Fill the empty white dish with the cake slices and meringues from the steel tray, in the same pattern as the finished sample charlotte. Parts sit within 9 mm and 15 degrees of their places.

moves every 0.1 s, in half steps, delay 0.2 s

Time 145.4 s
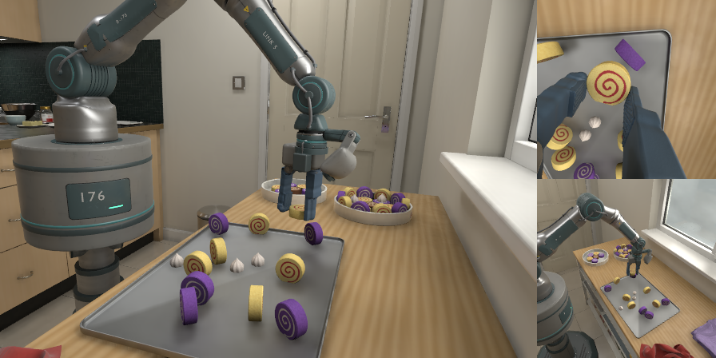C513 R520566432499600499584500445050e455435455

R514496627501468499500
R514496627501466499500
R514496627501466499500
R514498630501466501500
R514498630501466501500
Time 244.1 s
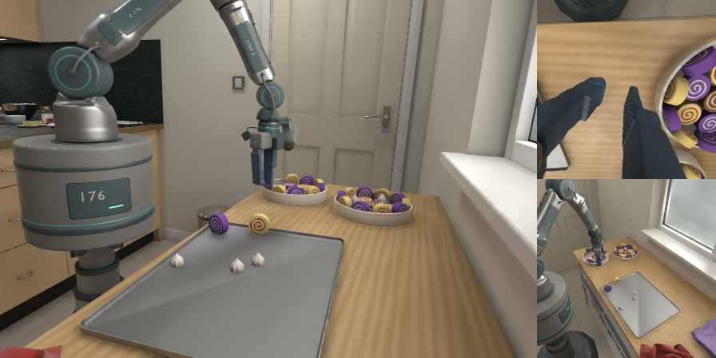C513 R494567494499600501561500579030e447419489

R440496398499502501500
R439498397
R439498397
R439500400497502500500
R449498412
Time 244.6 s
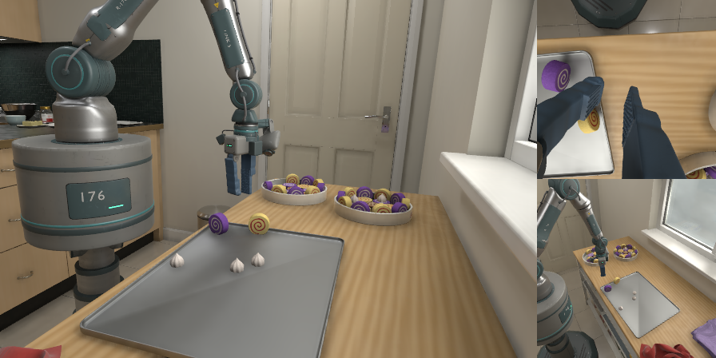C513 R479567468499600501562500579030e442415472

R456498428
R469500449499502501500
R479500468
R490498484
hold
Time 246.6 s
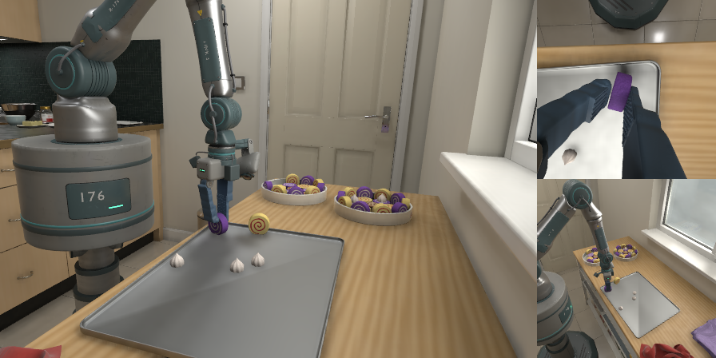C513 R470578449499600500561501579021e445421458

hold
hold
hold
hold
R497496500500500500497
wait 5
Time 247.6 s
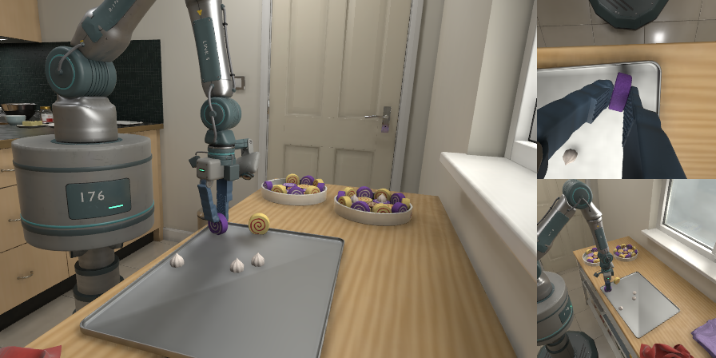C513 R470577448499600500561501579019e445421457

hold
R499490501
R499478501
R497458500
R496442501
R500430508501504499500
R504430518500510500500
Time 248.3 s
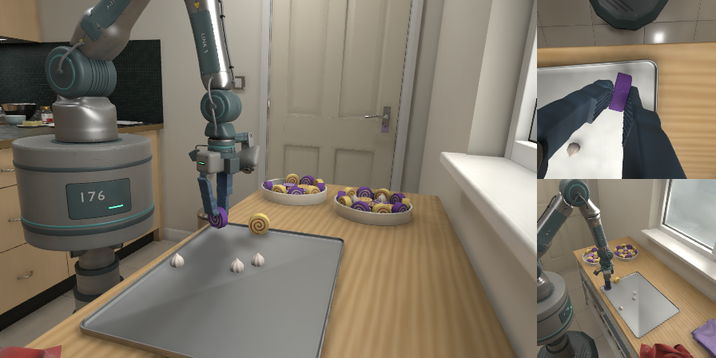C513 R470570449499600500561501579019e439416459

R511450537500518500500
R520474559500528500500
R530492586501542501500
R540496607500554500500
R541498617501560499500
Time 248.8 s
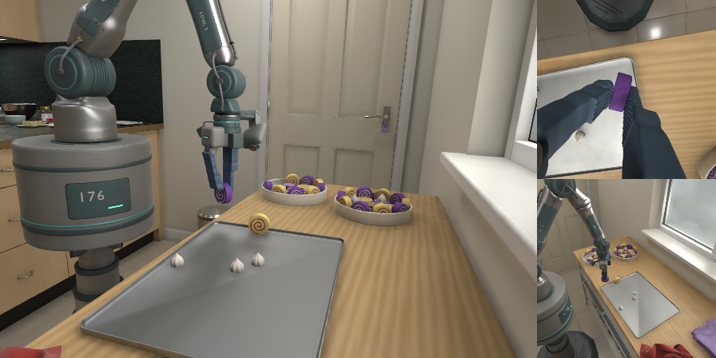C513 R474560461499600500576501565019e434409469

R541498620501560499500
R541498620501560499500
R543496622501560499500
R541496620501560499500
R541498620501560499500
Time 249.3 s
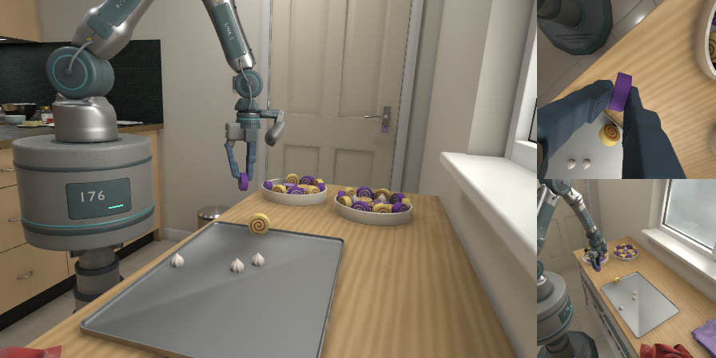C513 R485560491499600499599501517019e439412488

R543498619503560497500
R543498619503560497500
R544498620503560497500
R543498622501560499500
R541500620501560499500
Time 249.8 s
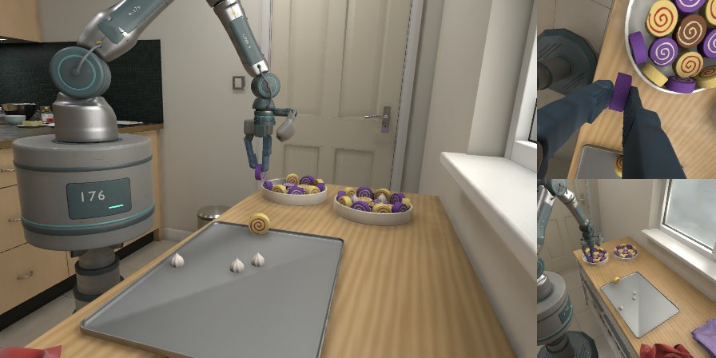C513 R496560522500600499593500464019e442418505

R540502616501558499500
R536504603503552500500
R530504583503542500500
R521502558501530499500
R511500537501518499500
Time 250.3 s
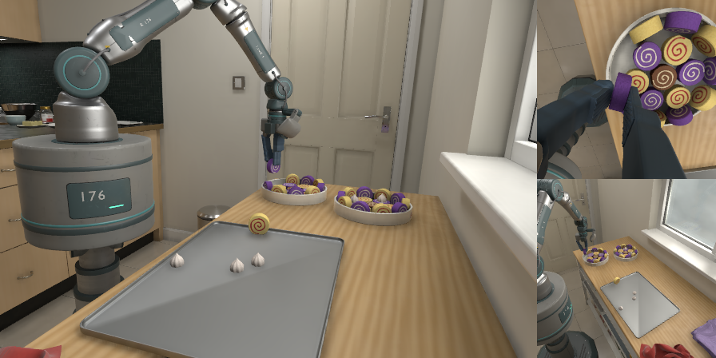C513 R506561550499600499566500425019e446429519

R504498518
R501498504501502499500
hold
hold
hold
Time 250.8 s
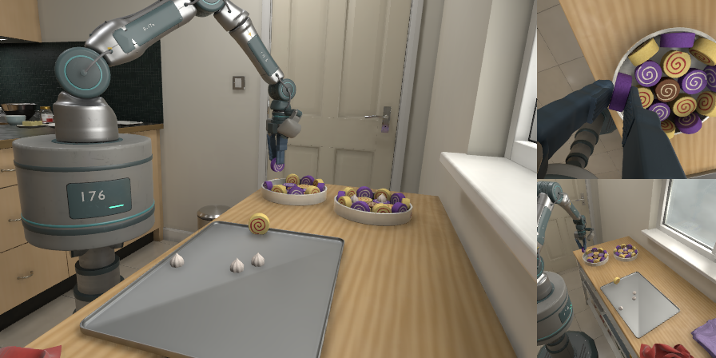C513 R508561555500600499559499419019e447431522

R501518499
R504538496
R503554497
R500554500
R497542500
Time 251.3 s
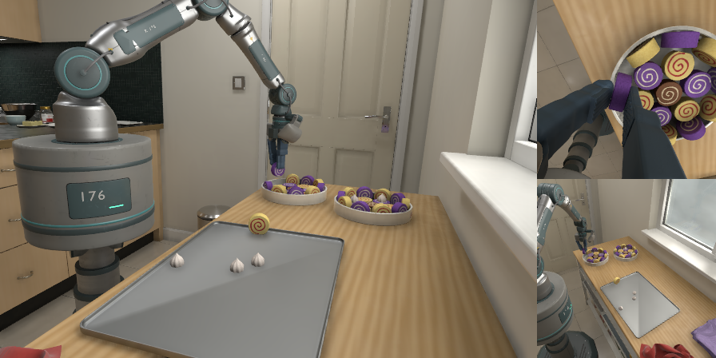C513 R509568554500600499559500420019e450435523

R497526500
R499514499
R500510500
R500506500
R497504500
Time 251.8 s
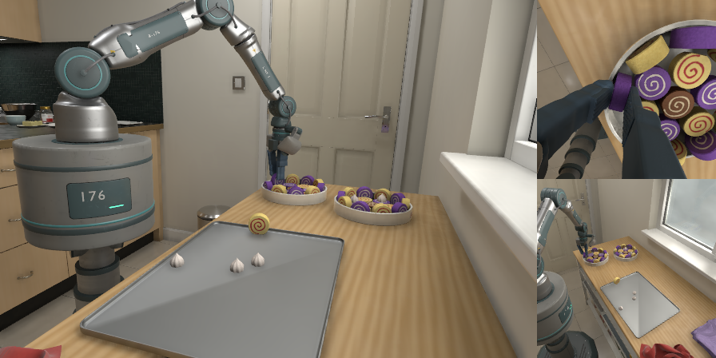C513 R509576554500600499559500420019e453440524

hold
R497500500500498500508
hold
R497498500
hold
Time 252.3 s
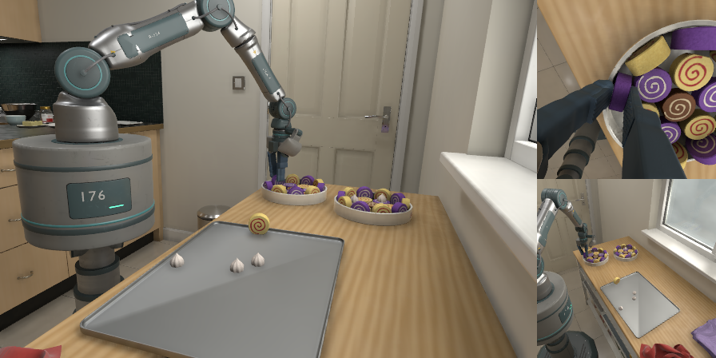C513 R509577554500600499560500420027e453441524

hold
hold
R499496499
R500488497
R500468497
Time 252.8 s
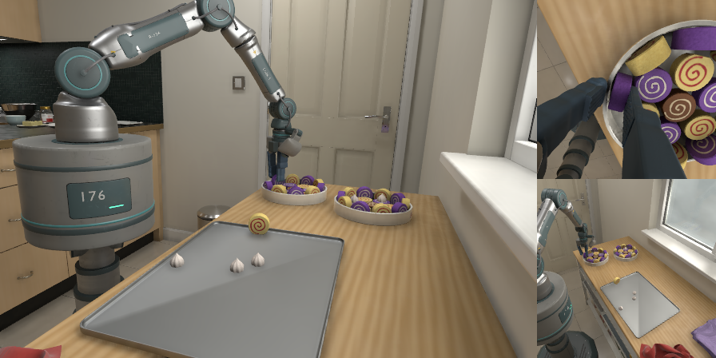C513 R509577554500600499560500420027e453441524

R497450497
R496450493500502500500
R494464483500504500500
R493478462500506500500
R489488441500510500500
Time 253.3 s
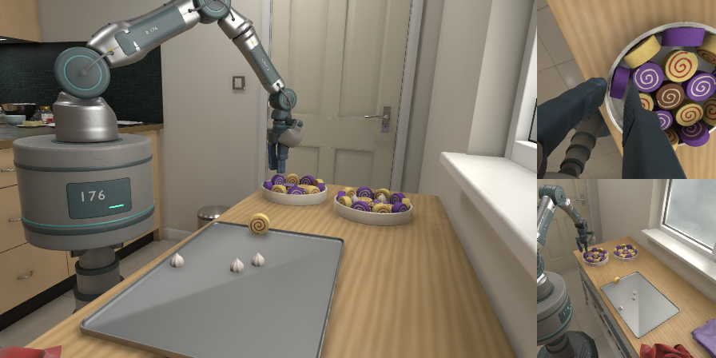C513 R509568552500600499559500419027e450434521

R484492414500514500500
R481496391500518500504
R479496380500520500500
R477498378500522500500
R479498380497522500500
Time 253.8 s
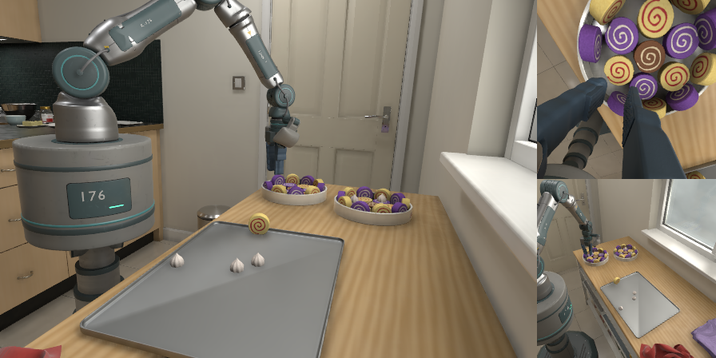C513 R506566529500600500548500412031e449427509

R479498380497522500500
R479498380497520500500
R479496380499520501500
R479498380499520501500
R479498380499520499500
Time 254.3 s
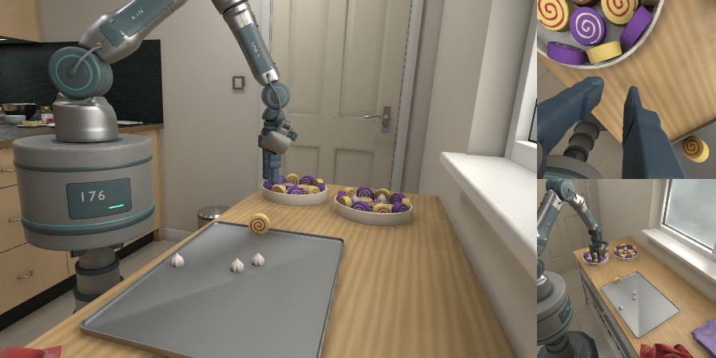C513 R501567498500600500530500405031e449422491

R479498380497520500500
R479496380497520500500
R477498378499522501500
R479498383497520500500
R481500397497518500500
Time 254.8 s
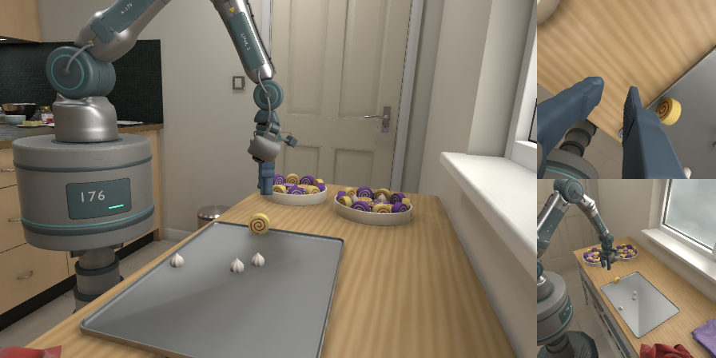C513 R496567466500600501512501401031e447420472

R486500415497514500500
R490498439499510501500
R491498460499506501500
R494498483499504499500
hold
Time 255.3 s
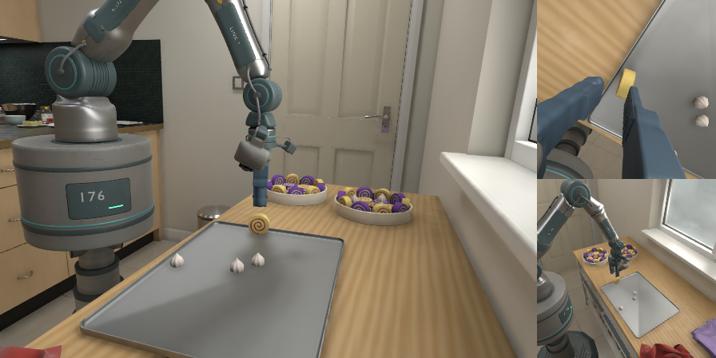C513 R493567447499600500501500400031e446421461

hold
hold
R499510499
R497524497500502500500
R497534497
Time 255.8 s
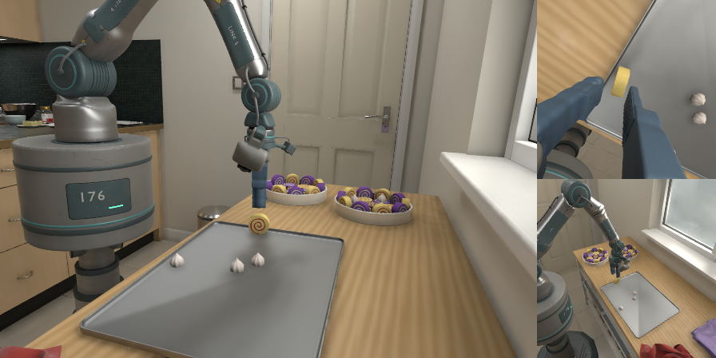C513 R493568446500600500500500400031e446421460

R499534499500502500500
R499528501
R499522504
R499512507
R499508507499502499491
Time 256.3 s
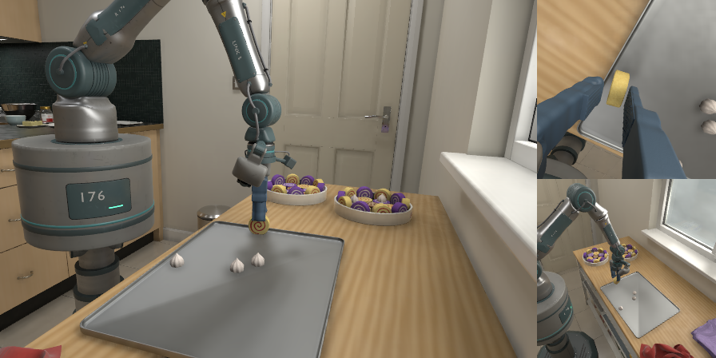C513 R493576446499600500498500400031e451427459

hold
R497500503500500500500
hold
hold
hold
hold
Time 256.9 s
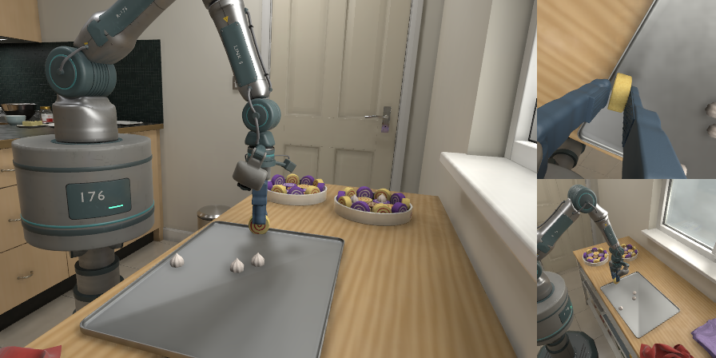C513 R493578447499600500498500400022e451428459

R497498500500500500497
R497498500500500500497
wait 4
R497488500
R497476503
R497458508500498500500
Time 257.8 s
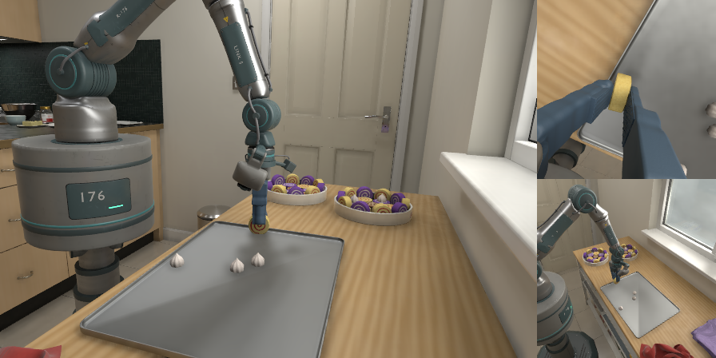C513 R493578447499600500498500400019e451427459

R499444518500494500500
R501434538500486500500
R503436562500476500500
R506450590500466500500
R509468613500458500500
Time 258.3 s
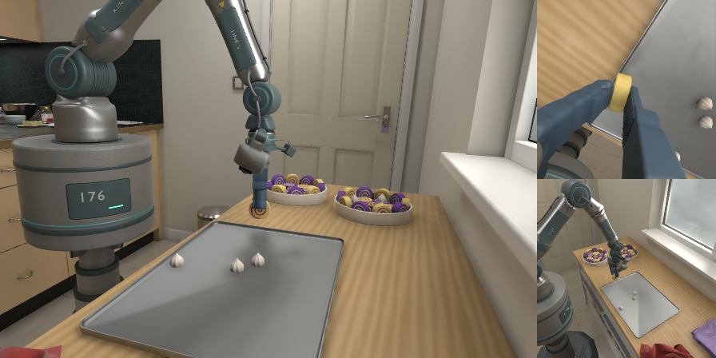C513 R493565452499600500505500400019e444418466

R509484624501454501500
R507494626501454501500
R509498624503454500500
R507498623501452499500
R509498624501452499500
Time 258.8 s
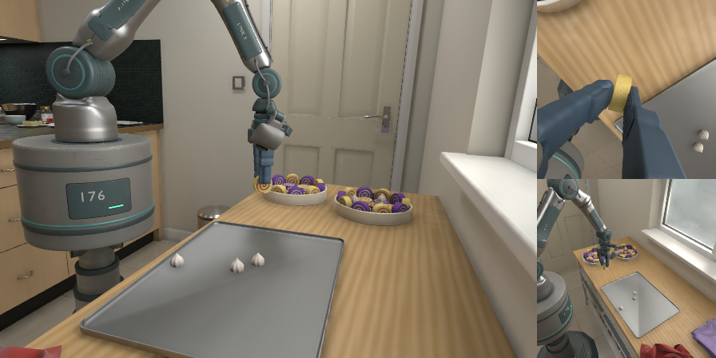C513 R496560481499600499542499409019e443416484

R507498626503454500500
R507498626503454500500
R509498624503454500500
R509502624503454500500
R509504622503454500500
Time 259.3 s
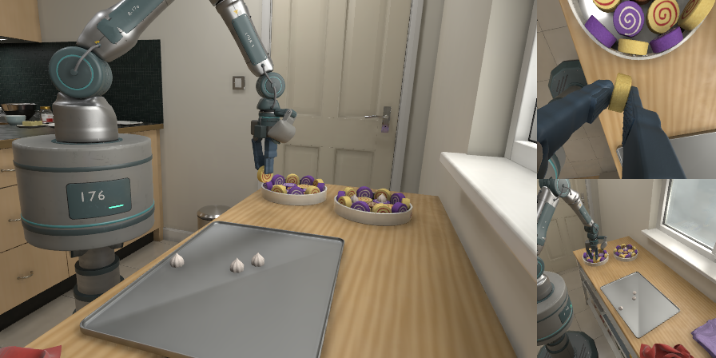C513 R498560513500600499576499435019e443418502

R507504609503460500500
R504504589501468499500
R503502562501476499500
R501502538503484500500
R501498518
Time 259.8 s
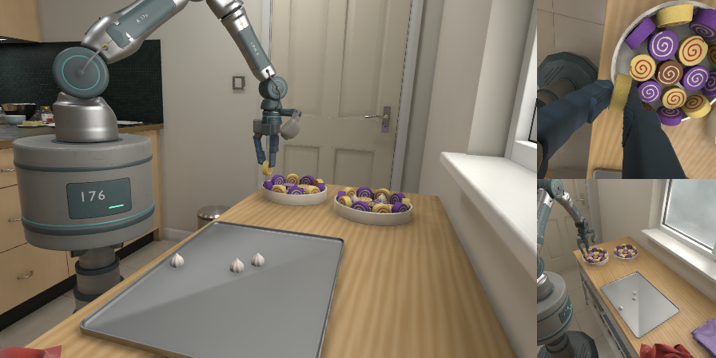C513 R500561541500600499594500465019e444424515

R500498506500498500500
hold
R497498500
R497498500
R499502499
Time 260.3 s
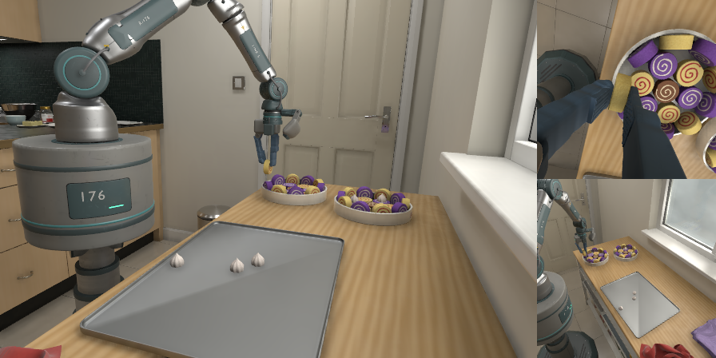C513 R500561544500600499595500469019e444425517

R501520499
R504540499
R504554499
R501554499501502499500
R496542499
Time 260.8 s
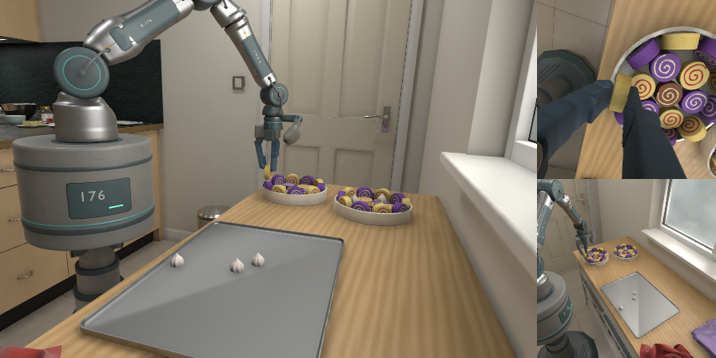C513 R501569544499600499595500469019e448430518

R496526499
R497514500
R499508501
R499506501
hold
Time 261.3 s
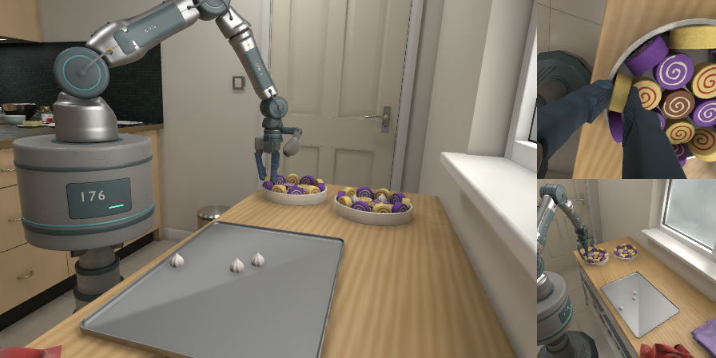C513 R501576544500600500595500469019e451434519

R497500500
R497500500500500500507
hold
hold
hold
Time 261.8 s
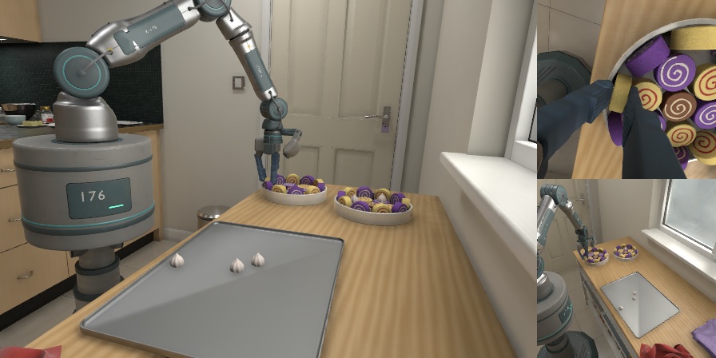C513 R501577544500600500595500469025e451435519

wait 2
R500494500
R501488499
R501468499
R499448499
R496448493
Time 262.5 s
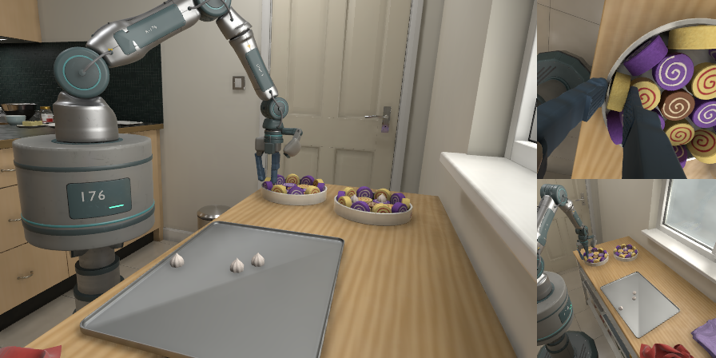C513 R502575544500600500595500469026e451433519

R496464482
R497480458
R497486432
R493492400
R493496377500500500508
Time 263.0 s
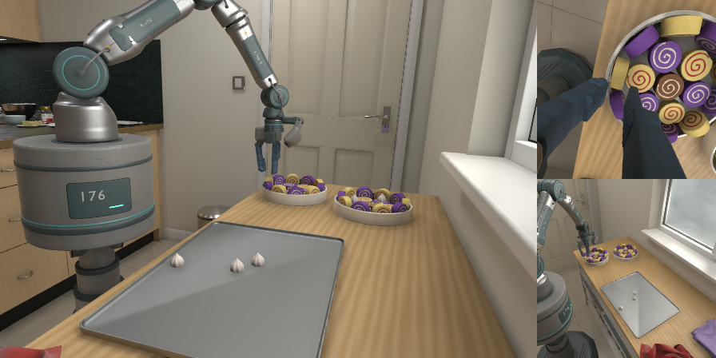C513 R502567535500600500595500469026e448426512

R493498363
R493498363
R493496363497502500500
R493498363
R493498363
